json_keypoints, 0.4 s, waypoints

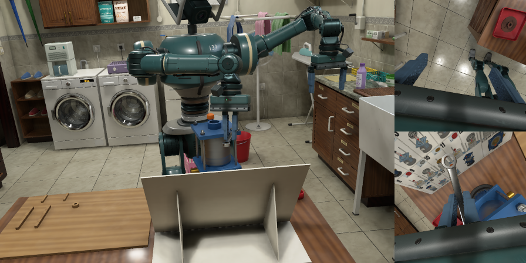R 583 -21 1105, 21 -11 -97, -51 -86 -2, 13. L 397 407 1167, 0 0 -100, 0 -100 0, 110. Base. Camera 1523 -313 1463, -93 19 -33, 22 97 -6
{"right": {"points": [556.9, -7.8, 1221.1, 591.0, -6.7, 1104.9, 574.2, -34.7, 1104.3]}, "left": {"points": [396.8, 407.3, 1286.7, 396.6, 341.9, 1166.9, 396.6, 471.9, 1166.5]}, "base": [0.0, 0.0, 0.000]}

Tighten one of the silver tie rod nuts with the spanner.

{"right": {"points": [553.1, -15.4, 1221.3, 581.6, -24.0, 1104.7, 569.4, -40.2, 1104.6]}, "left": {"points": [394.9, 405.6, 1288.2, 395.0, 340.5, 1168.3, 395.0, 470.5, 1168.1]}, "base": [-0.1, 0.0, 0.000]}
